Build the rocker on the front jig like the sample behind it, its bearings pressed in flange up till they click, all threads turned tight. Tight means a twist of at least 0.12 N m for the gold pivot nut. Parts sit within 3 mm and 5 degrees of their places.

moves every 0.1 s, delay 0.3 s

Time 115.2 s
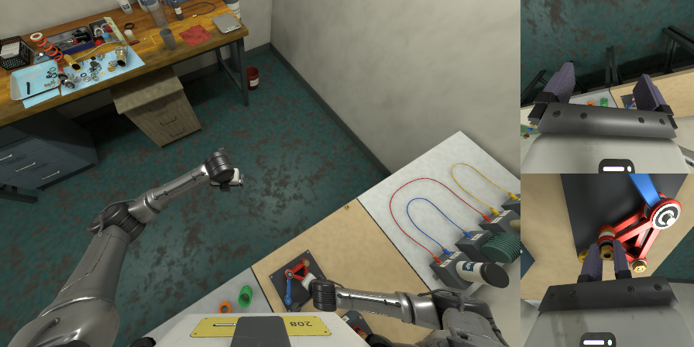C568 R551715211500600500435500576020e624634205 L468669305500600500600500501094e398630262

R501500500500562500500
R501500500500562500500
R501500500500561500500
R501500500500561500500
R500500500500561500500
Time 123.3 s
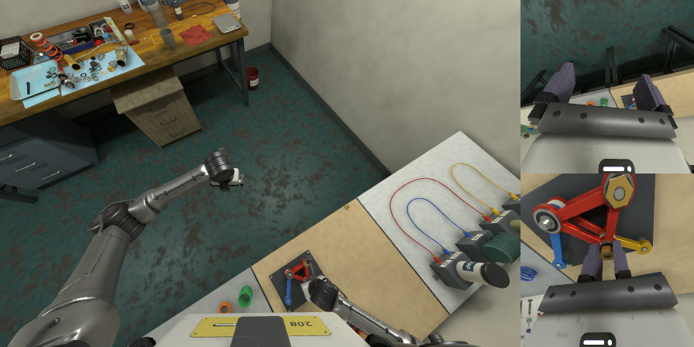C568 R551716211500600500597500526020e614634173 L468669305500600500600500501094e398630262

R500500501500561500500
R500500501500560501500
R500500501500561500500
R500500501500561500500e433497475
R500500501500561500500
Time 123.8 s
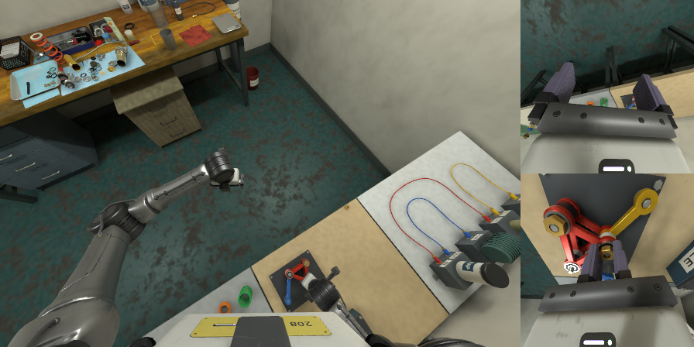C568 R551716211500600500565500424020e593633151 L468669305500600500600500501094e398630262

R500500501500557500510e433496491
R500500501500536500509
R500500501500513500500
R501500500500502500500
R500499500500496500500
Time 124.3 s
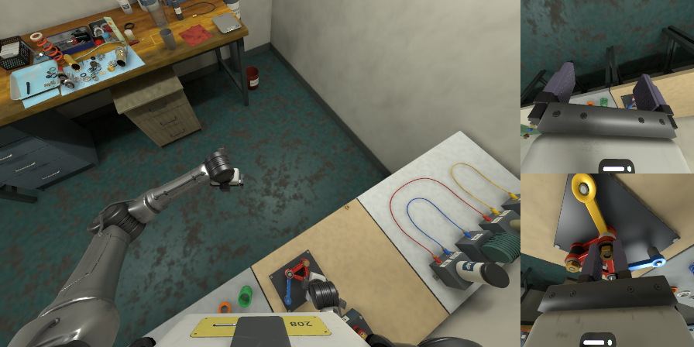C568 R551716211500600500462500408020e557631139 L468669305500600500600500501094e398629262

R499499501500475500500
R500500501500452500500e560504507
R501500500500440500500
R501500500500438500500
R499500500500438501500e568504529
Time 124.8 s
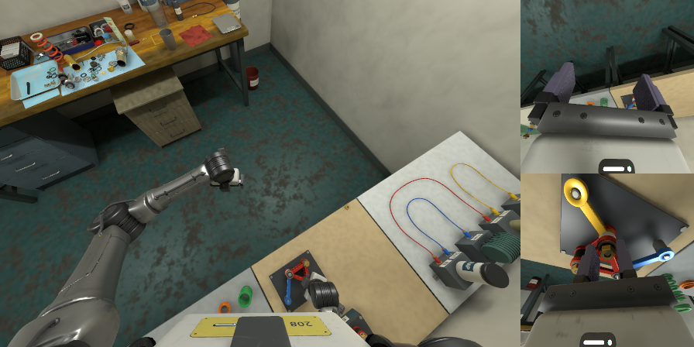C568 R551716211500600500463500407029e558631139 L468669305500600500600500501094e398630262

R500500500500439501500
R501500500500439500500
R499500500500439500500e550502543
R499500500499439500500
R501500500499439500500
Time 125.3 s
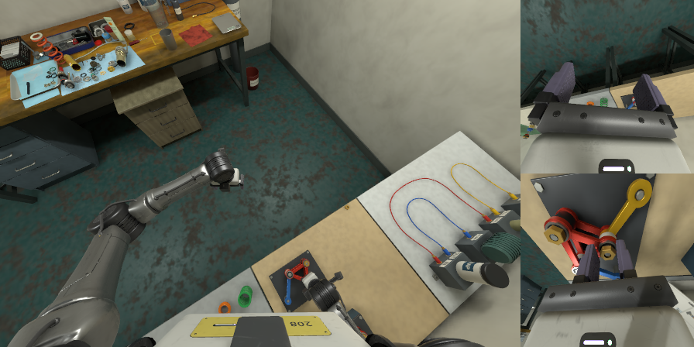C568 R551716211500600501567500426029e593633151 L468669305500600500600500501094e398630262

R500500500500439500500
R500500500500438501500
R500500500500439501500
R500500500500439500500
R499500500500439500500
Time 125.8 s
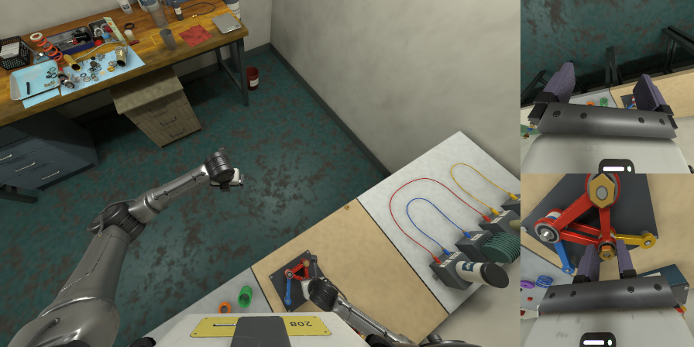C568 R551716211500600500596499528029e614634173 L468669305500600500600500501094e398630262

R499500500500439500500
R500500500500439500500
R500500500500439500500
R500500500500439500500
R500500500500439500500
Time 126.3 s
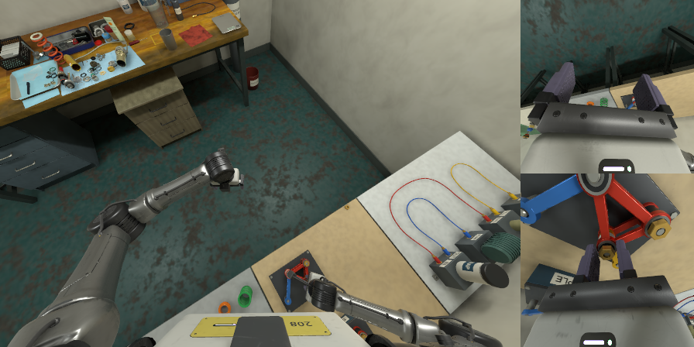C568 R551716211500600501516500599029e622634193 L468669305500600500600500501094e398630262

R500500500500439500500
R500500501500439500500
R500500500500439500500e498499534
R500500500500438500500
R500500500500438500500
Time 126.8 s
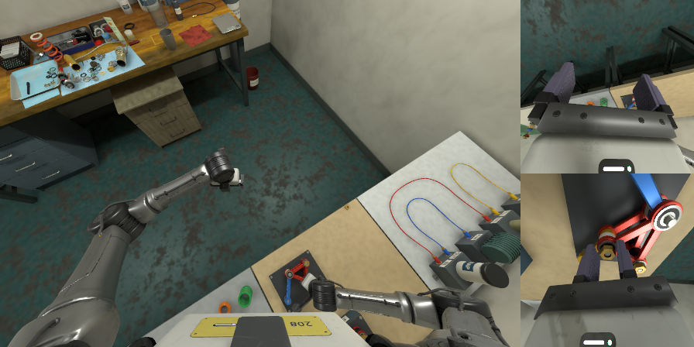C568 R551716211500600500418500558029e624634209 L468669305500600500600500501094e398630262

R500500500500439500500
R499500500500439500500
R499500500500443500486
R500500500500464500500
hold
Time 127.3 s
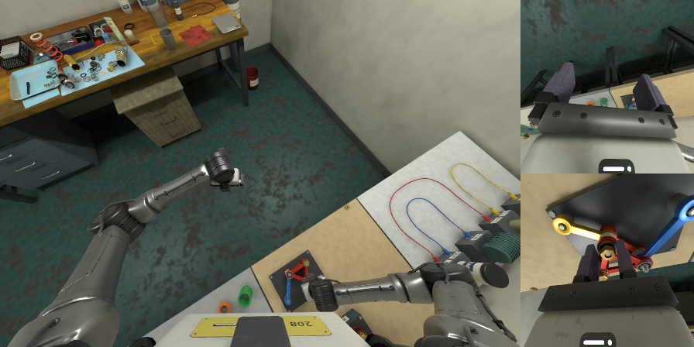C568 R551716211500600500413500451029e623633226 L468669305500600500600500501094e398630262

R500500500499498500500
hold
hold
hold
hold
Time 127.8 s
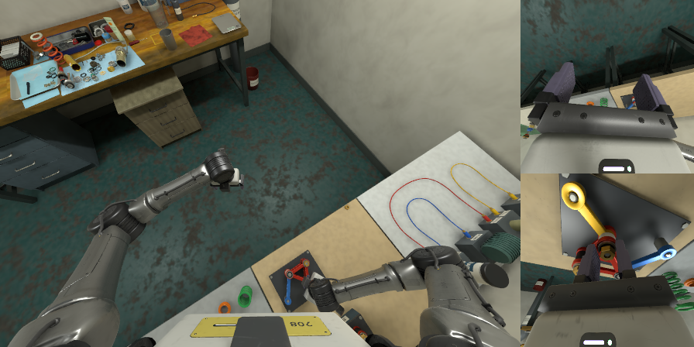C568 R551716211500600500451500413023e620632234 L468669305500600500600500501094e398630262

R501500500500500500492
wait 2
R500500500500525499500
R500500500500550499500
R500500500500561500500
R500500500500561500500
R500500500500562500500
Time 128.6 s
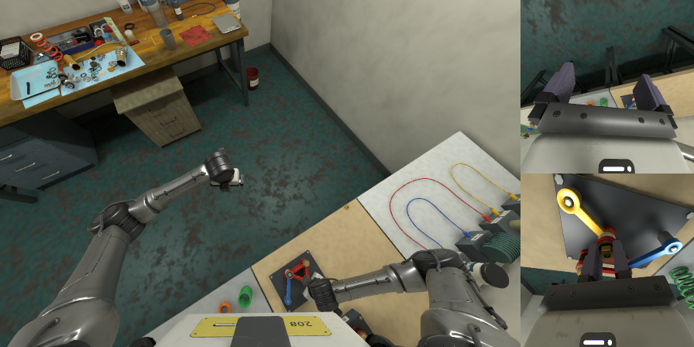C568 R551716211500600500432500427020e621633232 L468669305500600500600500501094e398630262

R500500501500562500500
R500500501500562500500
R500500501500561500500
R501500501499561500500
R501500500499561500500
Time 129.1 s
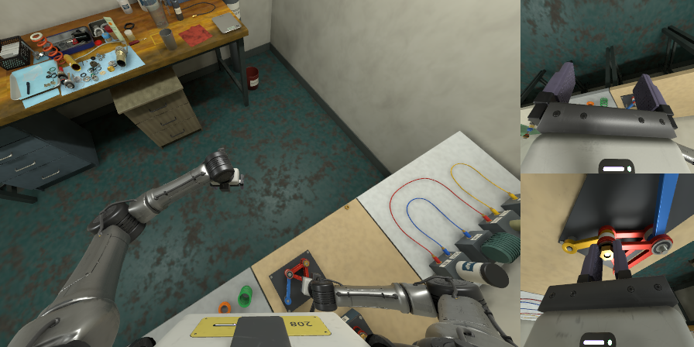C568 R551716211500600500405500530020e624633215 L468669305500600500600500501094e398630262

R501500500500561500500
R501500500500561499500
R501500500499562500500e493501472
R501500500499562500500
R501500500499561500500
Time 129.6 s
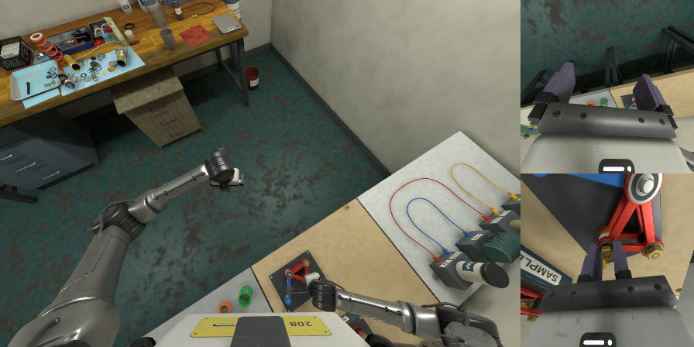C568 R551716211500600500485499599020e624634198 L468669305500600500600500501094e398630262

R501500500499561500500
R500500500499561500500
R500500500499561500500
R500500500499562500500
R500500500500562500500
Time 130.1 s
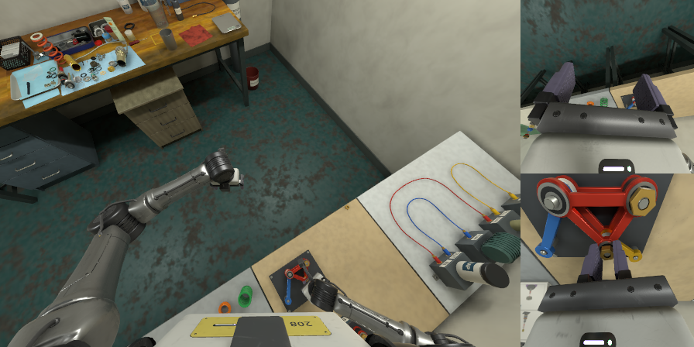C568 R551716211500600500582500557020e619634181 L468669305500600500600500501094e398630262

R500500501500561500500e464499460
R500500501500561500500
R500500501500561500500
R500500501500561500500e445498464
R500500501500561500500
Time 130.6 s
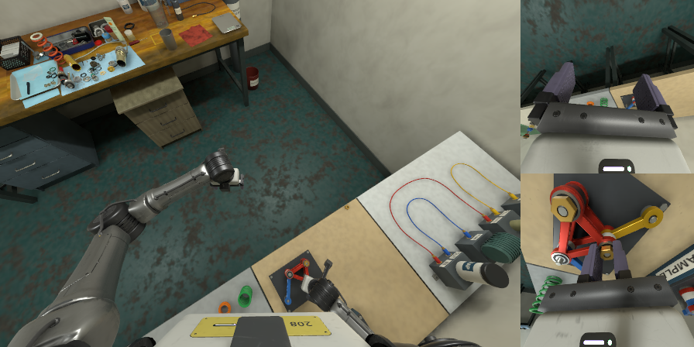C568 R551716211500600500587500450020e603634159 L468669305500600500600500501094e398630262

R500500501500561500500
R500500501500561500500e431496482
R500500501500557500510
R500500501500536500509
R500500501500513500500
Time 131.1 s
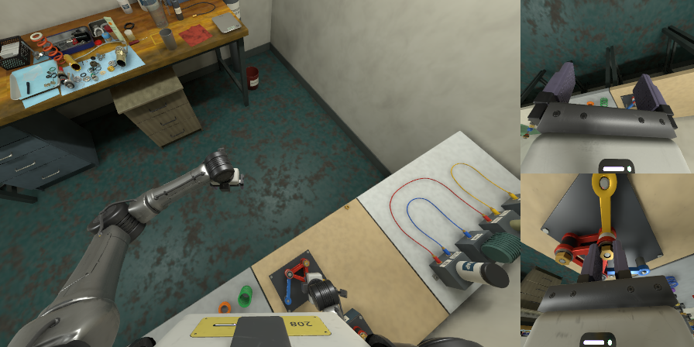C568 R551716211500600500492500400020e572632141 L468669305500600500600500501094e398630262

hold
R500500500500495500500
R499500500500474501500
R500500500500452500500e561504507
R502500500500441500500
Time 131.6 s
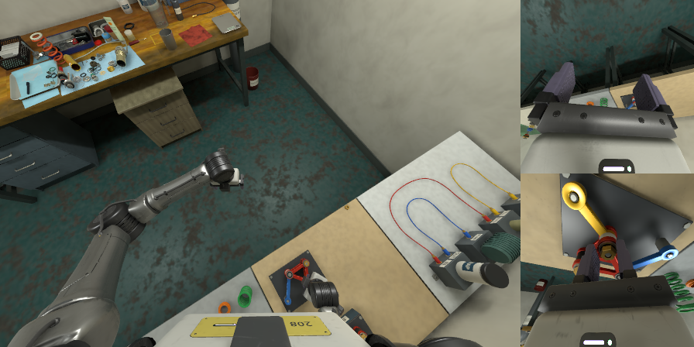C568 R551716211500600500451500413029e554631139 L468669305500600500600500501094e398630262

R501500500500438500500
R499500500500438501500e567503530
R499500500500439501500
R501500500500439500500
R500500500500438500500
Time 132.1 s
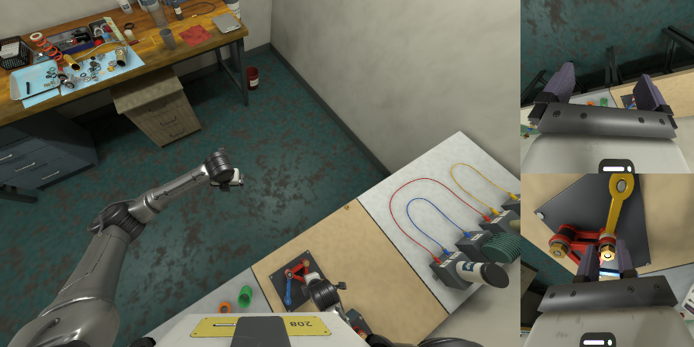C568 R551716211500600500539500408029e580633144 L468669305500600500600500501094e398630262

R500500500500439500500e544502545
R500500500500439500500
R500500500499439500500
R500500500499439500500
R500500500500439500500
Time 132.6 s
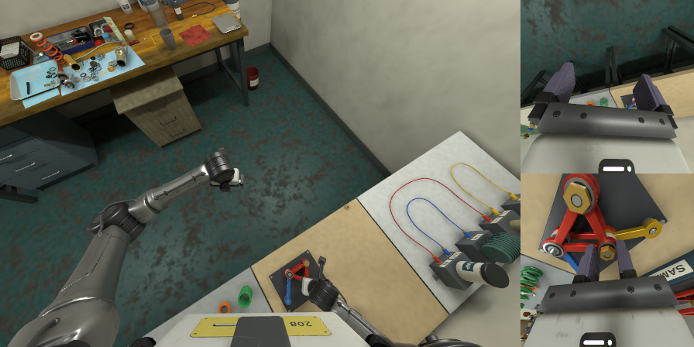C568 R551716211500600501600500495029e608634164 L468669305500600500600500501094e398630262

R500500500500439501500
R500500500499439501500
R500500501500439500500
R500500500500439500500
R499500500500439500500
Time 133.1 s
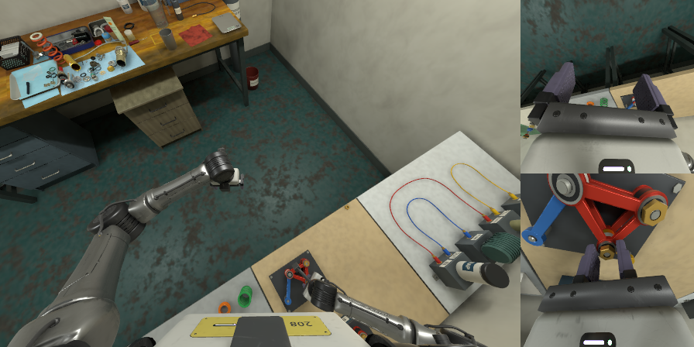C568 R551716211500600500548500588029e620634186 L468669305500600500600500501094e398630262

R500500500500439500500
R500500500500439500500
R500500500500439500500
R500500500500439500500
R500500500500438500500e498498534
